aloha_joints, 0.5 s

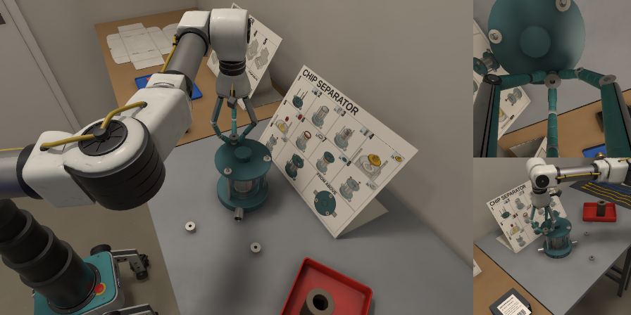R joints 97 28 -88 86 94 -95 -67, 656 -111 173, 0 0 -100, -57 82 0, 23, tips 0 -17 199, 16 9 199, -15 9 199. Torso joints 374. Base. Camera 421 -658 705, 28 64 -72, 91 -41 -1
[1.685, 0.494, -1.534, 1.505, 1.637, -1.655, -1.167, 0.13, 0.000, -0.017, 0.199, 0.016, 0.009, 0.199, -0.015, 0.009, 0.199, 0.374, 0.000, 0.000, 0.000]

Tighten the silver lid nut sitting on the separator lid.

[1.697, 0.492, -1.563, 1.503, 1.653, -1.634, 0.224, 0.04, 0.000, 0.001, 0.193, -0.009, -0.003, 0.189, 0.005, -0.004, 0.191, 0.378, 0.000, 0.000, 0.000]
